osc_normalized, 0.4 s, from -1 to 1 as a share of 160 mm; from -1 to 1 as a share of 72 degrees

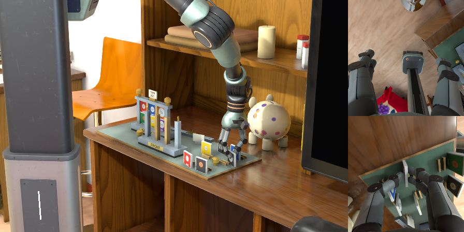R 196 -558 56, -4 7 -100, -47 88 8, 6, tips 0 -12 146, 12 11 147, -12 10 147. L 599 163 285, 0 0 -100, 0 -100 0, 126, tips 0 75 145, 12 -74 147, -12 -74 147. Base. Camera -1648 -490 741, 95 7 -29, 7 -100 0

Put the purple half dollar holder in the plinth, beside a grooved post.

[0.000, 0.000, 0.000, 0.000, 0.000, 0.000, 1.00, 0.000, 0.115, -0.064, 0.000, -0.093, -0.046, 0.000, -0.093, -0.046, 0.000, 0.000, 0.000, 0.000, 0.000, 0.000, -1.00, 0.000, 0.000, 0.000, 0.000, 0.000, 0.000, 0.000, 0.000, 0.000, 0.000, 0.000, 0.000]
